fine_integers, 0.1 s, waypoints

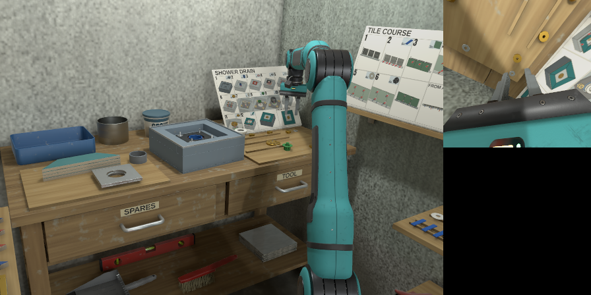R 755 -461 105, 0 1 -100, 72 70 0, 32. Camera -466 682 517, 79 -51 -34, -53 -85 3
75522,-46072,10489,-12252,-28898,-89,3198

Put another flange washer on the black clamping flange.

76242,-50513,5104,-12894,-28671,19,3198
